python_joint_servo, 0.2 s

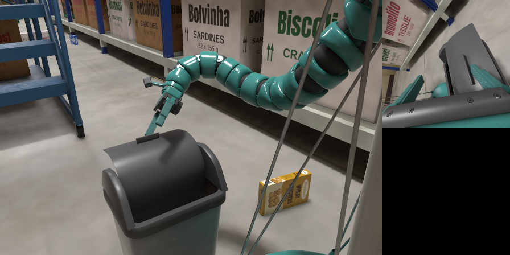R joints -25 13 13 19 84 -38 -28, 523 162 570, -42 71 -56, 79 -2 -62, 110. Torso joints 361. Camera -258 495 955, 78 -46 -42, -52 -85 -4
arm.servo_j([-0.437, 0.219, 0.225, 0.327, 1.459, -0.659, -0.483])
arm.gripper.move(0.110)
torso.move(0.361)

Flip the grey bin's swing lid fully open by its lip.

arm.servo_j([-0.476, 0.209, 0.268, 0.348, 1.539, -0.649, -0.446])
